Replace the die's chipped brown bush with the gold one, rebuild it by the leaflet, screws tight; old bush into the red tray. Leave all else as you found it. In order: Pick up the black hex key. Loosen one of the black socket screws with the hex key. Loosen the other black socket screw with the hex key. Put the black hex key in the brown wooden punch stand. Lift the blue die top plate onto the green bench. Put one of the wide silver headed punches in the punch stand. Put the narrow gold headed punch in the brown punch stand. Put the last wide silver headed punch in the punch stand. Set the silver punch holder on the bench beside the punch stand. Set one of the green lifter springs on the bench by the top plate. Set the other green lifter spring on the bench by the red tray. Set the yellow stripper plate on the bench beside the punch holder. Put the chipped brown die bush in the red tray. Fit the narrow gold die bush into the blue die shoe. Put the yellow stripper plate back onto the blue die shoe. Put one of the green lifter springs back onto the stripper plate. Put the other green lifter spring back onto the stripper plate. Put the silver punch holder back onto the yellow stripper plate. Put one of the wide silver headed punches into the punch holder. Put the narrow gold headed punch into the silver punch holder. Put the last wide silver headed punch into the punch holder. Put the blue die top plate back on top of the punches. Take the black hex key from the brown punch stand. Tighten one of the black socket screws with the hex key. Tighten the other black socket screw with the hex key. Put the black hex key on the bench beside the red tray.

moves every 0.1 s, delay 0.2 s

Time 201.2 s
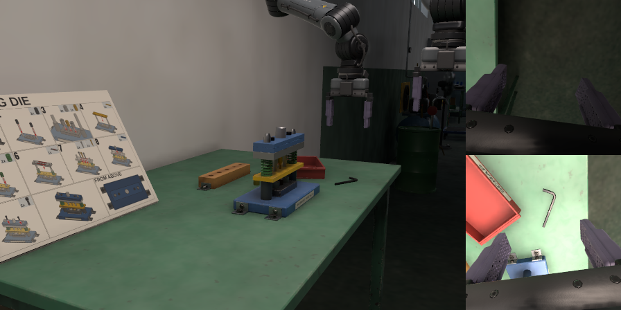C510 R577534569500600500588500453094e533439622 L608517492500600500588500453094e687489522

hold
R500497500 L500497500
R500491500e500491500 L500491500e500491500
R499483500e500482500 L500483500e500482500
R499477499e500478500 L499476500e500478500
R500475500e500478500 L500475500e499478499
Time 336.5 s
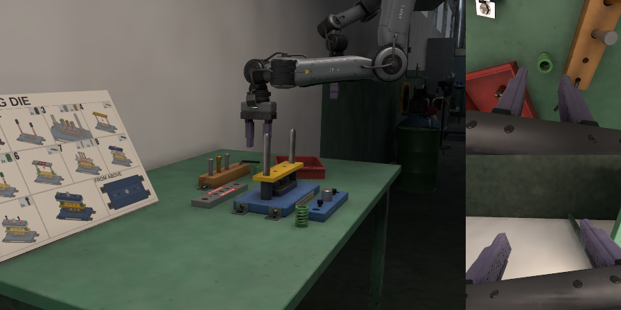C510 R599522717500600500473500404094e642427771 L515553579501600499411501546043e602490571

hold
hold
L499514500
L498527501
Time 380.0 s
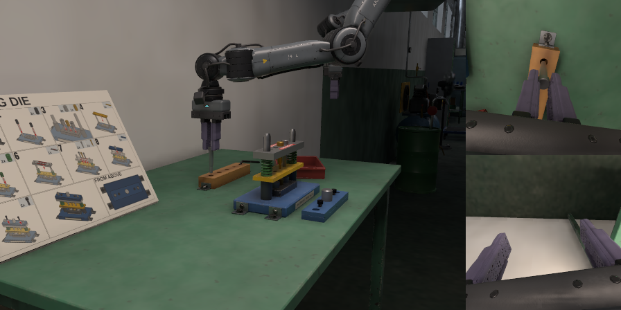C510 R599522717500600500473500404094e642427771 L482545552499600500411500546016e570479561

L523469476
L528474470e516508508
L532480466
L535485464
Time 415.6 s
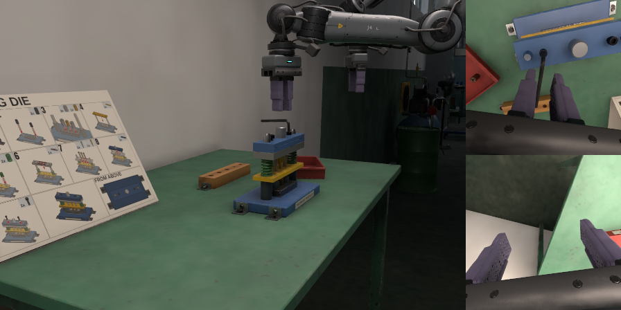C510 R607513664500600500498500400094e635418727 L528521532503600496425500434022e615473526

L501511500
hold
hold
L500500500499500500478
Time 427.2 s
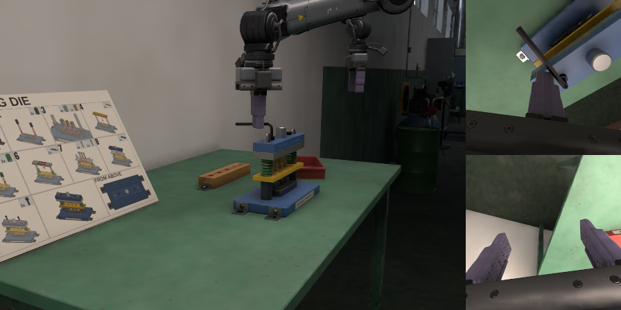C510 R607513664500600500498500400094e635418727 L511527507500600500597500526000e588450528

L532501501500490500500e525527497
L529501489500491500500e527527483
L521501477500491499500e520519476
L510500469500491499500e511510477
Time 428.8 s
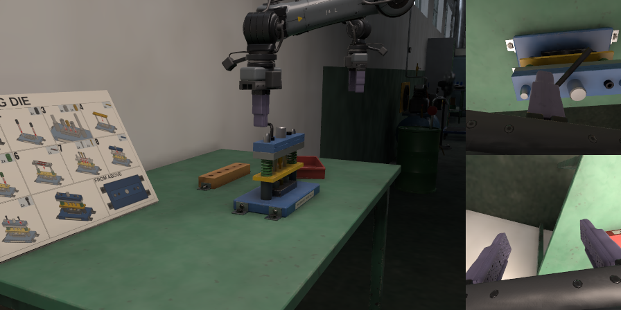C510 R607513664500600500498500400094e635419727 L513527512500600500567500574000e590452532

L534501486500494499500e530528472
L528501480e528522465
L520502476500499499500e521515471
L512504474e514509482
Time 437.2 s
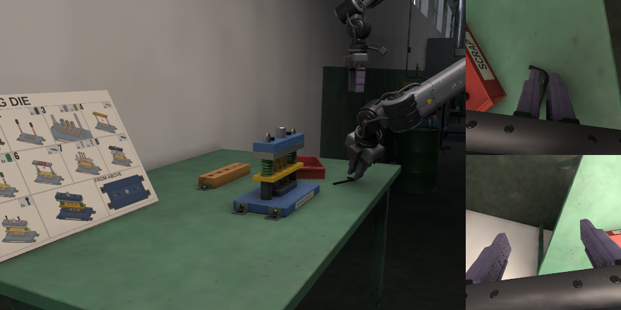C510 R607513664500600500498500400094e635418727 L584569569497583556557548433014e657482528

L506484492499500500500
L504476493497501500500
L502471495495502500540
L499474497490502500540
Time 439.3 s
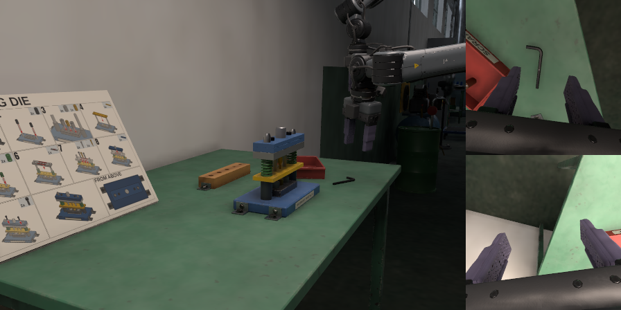C510 R607513664500600500498500400094e635418727 L583547563500598518551516416060e662482529

hold
hold
hold
hold
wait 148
done
